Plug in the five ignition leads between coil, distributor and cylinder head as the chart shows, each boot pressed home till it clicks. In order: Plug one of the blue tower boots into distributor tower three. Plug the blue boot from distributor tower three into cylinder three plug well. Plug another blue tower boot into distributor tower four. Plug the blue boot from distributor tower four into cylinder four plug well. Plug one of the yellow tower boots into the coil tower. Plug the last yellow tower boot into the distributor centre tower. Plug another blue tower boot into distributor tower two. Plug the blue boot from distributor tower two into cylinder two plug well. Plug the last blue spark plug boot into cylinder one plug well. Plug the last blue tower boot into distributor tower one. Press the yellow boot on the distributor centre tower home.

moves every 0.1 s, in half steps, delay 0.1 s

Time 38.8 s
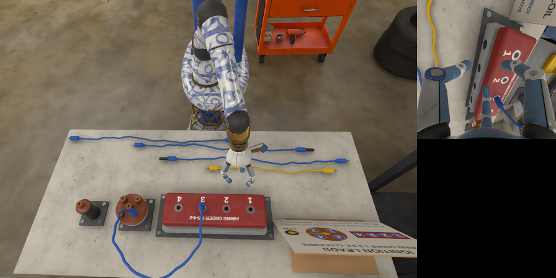C558 R526712340509594467469471410062t500461646i533519647m466519646e501609428

R586514532520526480500
R586514529520526480500
R586514529521526478500
R586514529521526478500
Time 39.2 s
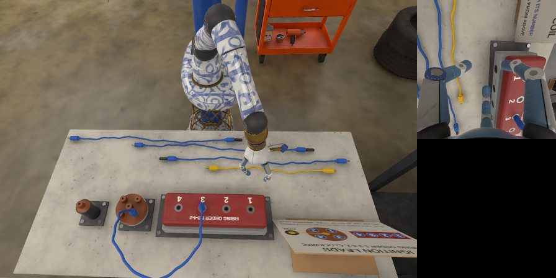C558 R547715348518596480446493416062t500461646i533519647m466519646e508613425

R586516529520526480500
R586518529518526479500
R586518529518526479500
R586518529520526480500
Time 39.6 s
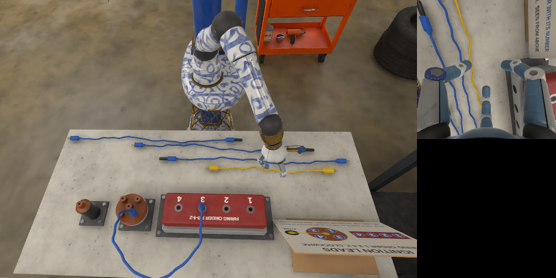C558 R566719354530595489431513429062t500461646i533519647m466519646e513617422

R587518528520526480500
R587520528520526477500
R582520527518526479500
R584522525518526479500
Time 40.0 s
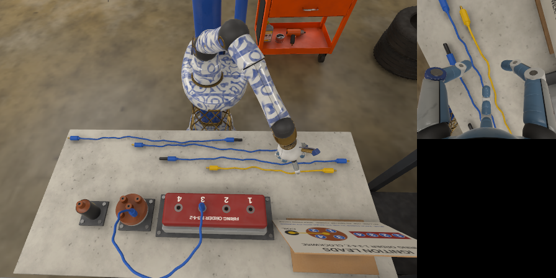C558 R582723360540591495423531444062t500461646i533519647m466519646e517620420

R585522527518526479500
R585522527518526479500
R585524527520526477500
R584526525520526477500
